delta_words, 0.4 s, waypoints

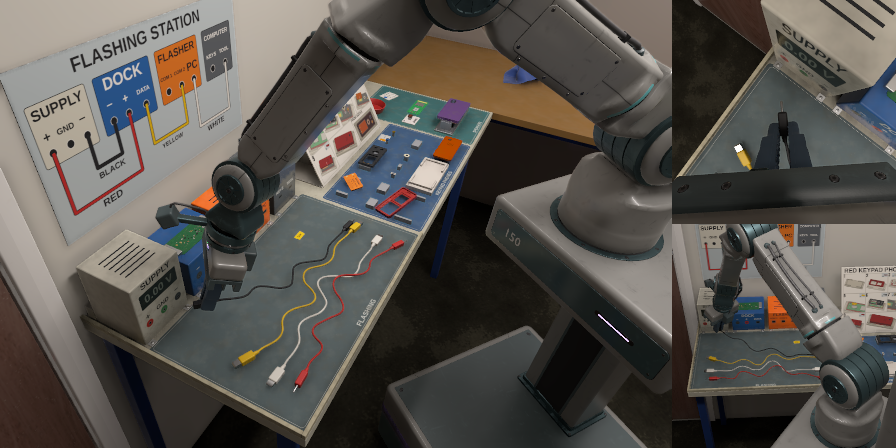R -169 587 508, -31 95 -10, -26 1 96, 9. Base. Camera 666, 3 64 77, 100 -5 0

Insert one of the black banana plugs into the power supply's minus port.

R left 8 away 7 cw 17 close 9 B500500500
